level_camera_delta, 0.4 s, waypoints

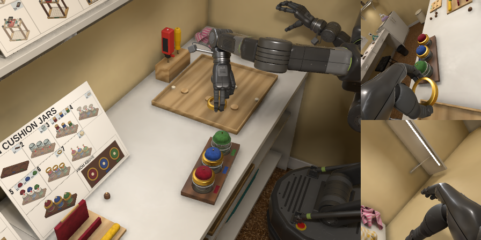R 466 843 1789, -70 41 59, -43 -90 11, 96, tips 15 -12 123, 21 106 124, 4 106 125, -13 107 122, -28 104 102. L 128 889 1211, 0 100 0, -5 0 100, 64, tips 15 -8 125, 24 -87 125, 6 -86 125, -10 -42 56, -22 -42 51. Base. Camera 1025, 0 63 78, 100 0 0

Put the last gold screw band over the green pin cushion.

R500499499500500500500t500500500i500500500r500500500 L509499372500459500486t501479498i499510499m500511498r500500500l501501501 B500500500
